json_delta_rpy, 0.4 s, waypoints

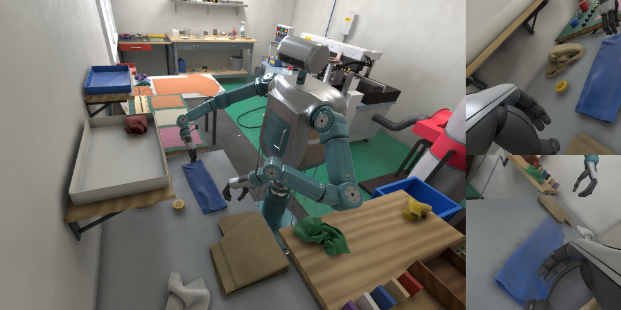R 529 -204 51, 0 9 -100, -5 99 9, 41, tips 15 19 124, 21 75 125, 4 75 125. L 463 268 182, 8 -4 -100, -89 44 -9, 24, tips 15 -27 124, 21 -66 125, 4 -67 125. Base. Camera 751 825 860, -34 -73 -59, -92 38 7

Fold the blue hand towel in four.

{"right": {"position": {"x": -2.2, "y": 5.1, "z": -37.4}, "rotation": {"roll": 3.1, "pitch": 0.2, "yaw": 0.5}, "grip": 0.44, "thumb": {"thumb_x": 0.1, "thumb_y": -0.6, "thumb_z": 0.0}, "index": {"index_x": 0.0, "index_y": 0.3, "index_z": 0.0}, "middle": {"middle_x": 0.0, "middle_y": 0.3, "middle_z": 0.0}}, "left": {"position": {"x": 0.1, "y": 0.1, "z": 0.0}, "grip": 0.26, "thumb": {"thumb_x": -0.1, "thumb_y": -0.2, "thumb_z": -0.1}, "index": {"index_x": 0.3, "index_y": -0.3, "index_z": -0.4}, "middle": {"middle_x": 0.0, "middle_y": 0.1, "middle_z": 0.0}}}
